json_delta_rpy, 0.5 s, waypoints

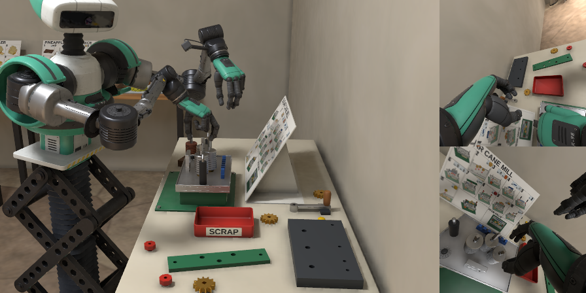R 395 135 215, 1 4 -100, 96 27 2, 54, tips 15 12 125, 24 81 126, 6 82 126, -10 40 66, -21 39 60. L 488 117 336, 0 0 -100, -82 57 0, 33, tips 15 -23 125, 23 -71 125, 6 -71 125, -10 -40 66, -21 -39 60. Base. Camera 961 -1244 692, -32 89 -33, 94 34 0

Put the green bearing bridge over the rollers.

{"right": {"position": {"x": 0.9, "y": 0.8, "z": 3.0}, "rotation": {"roll": -0.1, "pitch": 0.1, "yaw": 0.0}, "thumb": {"thumb_x": -0.1, "thumb_y": 0.2, "thumb_z": 0.0}, "index": {"index_x": 0.0, "index_y": -0.2, "index_z": 0.0}, "middle": {"middle_x": 0.0, "middle_y": 0.7, "middle_z": -0.1}, "ring": {"ring_x": 0.0, "ring_y": 0.1, "ring_z": 0.0}, "little": {"little_x": 0.2, "little_y": -0.1, "little_z": 0.0}}, "left": {"position": {"x": -0.2, "y": -0.3, "z": 0.4}, "thumb": {"thumb_x": 0.1, "thumb_y": -0.1, "thumb_z": 0.0}, "middle": {"middle_x": 0.0, "middle_y": -0.1, "middle_z": 0.0}, "ring": {"ring_x": -0.1, "ring_y": -0.4, "ring_z": -0.1}, "little": {"little_x": -0.2, "little_y": -0.5, "little_z": -0.4}}}
